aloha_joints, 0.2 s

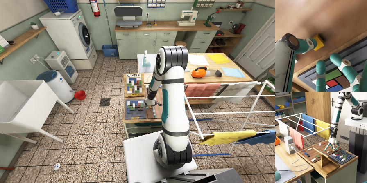R joints 9 38 123 -1 19 -85, 473 -63 41, 0 0 -100, 22 98 -1, 34, tips 0 -25 147, 113 -37 129, 15 20 147, -15 20 147, -105 -34 136. Torso joints 804. Base. Camera 17 168 885, 61 -15 -78, -24 -97 0
[0.149, 0.671, 2.144, -0.013, 0.326, -1.488, 0.21, 0.000, -0.025, 0.147, 0.113, -0.037, 0.129, 0.015, 0.020, 0.147, -0.015, 0.020, 0.147, -0.105, -0.034, 0.136, 0.804, 0.000, 0.000, 0.000]

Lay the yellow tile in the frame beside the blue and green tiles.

[0.149, 0.671, 2.144, -0.013, 0.326, -1.488, 0.22, 0.000, -0.025, 0.146, 0.112, -0.037, 0.129, 0.015, 0.021, 0.147, -0.014, 0.020, 0.147, -0.110, -0.036, 0.131, 0.804, 0.000, 0.000, 0.000]
